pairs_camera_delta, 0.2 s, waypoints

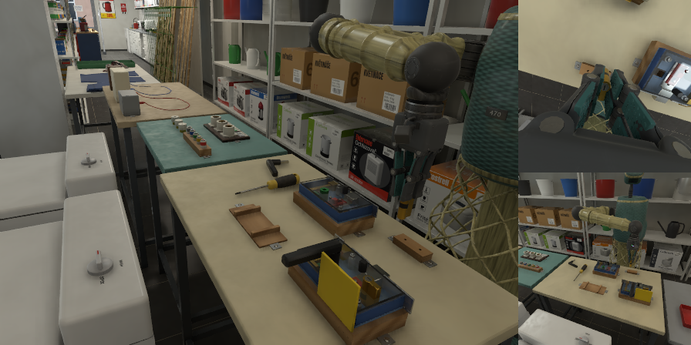R 294 31 703, -2 92 38, -47 -35 81, 13. Camera 452, 2 -92 -40

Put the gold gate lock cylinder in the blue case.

position x=-20 y=-11 z=+25 rotation rx=-0.1 ry=+21.2 rz=+8.8 grip=-13
